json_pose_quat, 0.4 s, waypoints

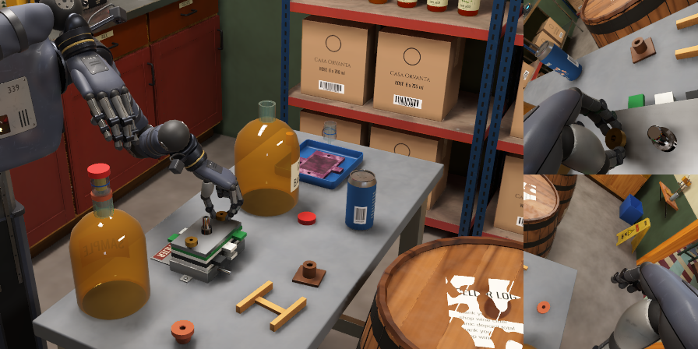R 494 34 459, 0 0 -100, 100 0 0, 96, tips 15 -12 123, 21 106 124, 4 106 125, -13 107 122, -28 104 102. L 374 371 93, 0 0 -100, -71 -70 0, 20, tips 15 -29 124, 24 -63 125, 6 -64 125, -10 -40 64, -21 -39 57. Camera 1517 -562 987, -65 60 -47, 68 73 0
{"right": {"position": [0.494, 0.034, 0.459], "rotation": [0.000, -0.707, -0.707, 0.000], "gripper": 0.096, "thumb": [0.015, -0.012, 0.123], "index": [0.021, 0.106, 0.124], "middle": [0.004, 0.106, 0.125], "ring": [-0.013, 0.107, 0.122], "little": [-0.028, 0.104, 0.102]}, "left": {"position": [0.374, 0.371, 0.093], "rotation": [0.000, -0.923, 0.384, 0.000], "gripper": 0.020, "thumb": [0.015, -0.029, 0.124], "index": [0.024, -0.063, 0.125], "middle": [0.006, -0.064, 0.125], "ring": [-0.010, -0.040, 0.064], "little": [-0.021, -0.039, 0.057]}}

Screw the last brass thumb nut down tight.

{"left": {"position": [0.374, 0.370, 0.093], "rotation": [0.000, -0.851, 0.526, 0.001], "gripper": 0.004, "thumb": [0.019, -0.063, 0.108], "index": [0.021, -0.046, 0.119], "middle": [0.005, -0.049, 0.118], "ring": [-0.010, -0.040, 0.059], "little": [-0.021, -0.039, 0.054]}}
